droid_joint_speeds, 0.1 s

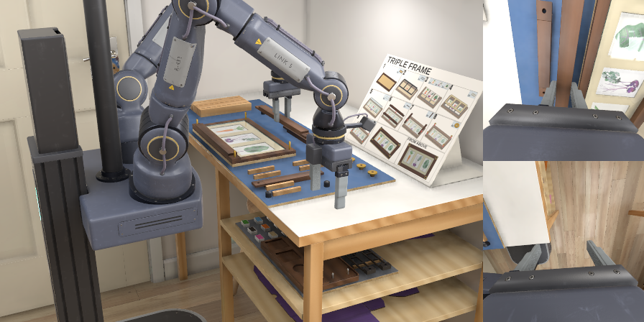R joints 18 10 -18 106 -16 53 -27, 341 -449 120, 0 0 -100, 0 -100 0, 92. L joints 1 44 5 79 -27 61 -73, 560 211 75, 0 0 -100, -100 -1 0, 27. Torso joints 474. Camera -257 -1450 653, 35 86 -37, 92 -38 -3

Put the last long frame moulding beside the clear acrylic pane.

[0.00, 0.00, 0.00, 0.00, 0.00, 0.00, 0.00, 0.16, -0.03, -0.47, 0.02, 0.70, -0.04, -0.20, 0.09, 1.00, 0.000]
